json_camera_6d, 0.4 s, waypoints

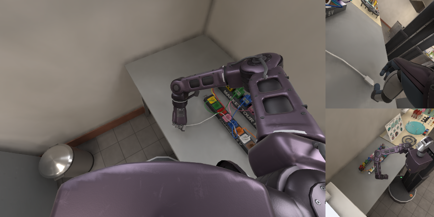R 89 76 637, 0 47 88, 5 88 -47, 13, tips 14 21 91, 14 58 91, 5 36 62, -9 34 56, -18 33 50. Base. Head 0 63. Camera 1432, 0 -45 -89
{"arm": {"position": [0.089, 0.076, 0.637], "rotation": [0.999, -0.042, 0.021, 0.047, 0.881, -0.471], "gripper": 0.013, "thumb": [0.014, 0.021, 0.091], "index": [0.014, 0.058, 0.091], "middle": [0.005, 0.036, 0.062], "ring": [-0.009, 0.034, 0.056], "little": [-0.018, 0.033, 0.050]}, "base": [0.000, 0.000, 0.000], "head": [-0.001, 1.099]}

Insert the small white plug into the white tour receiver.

{"arm": {"position": [0.103, 0.087, 0.662], "rotation": [0.998, -0.049, 0.025, 0.055, 0.880, -0.473], "gripper": 0.013, "thumb": [0.014, 0.021, 0.091], "index": [0.014, 0.057, 0.091], "middle": [0.005, 0.037, 0.062], "ring": [-0.009, 0.034, 0.056], "little": [-0.017, 0.033, 0.050]}, "base": [0.000, 0.000, 0.000], "head": [0.002, 1.098]}
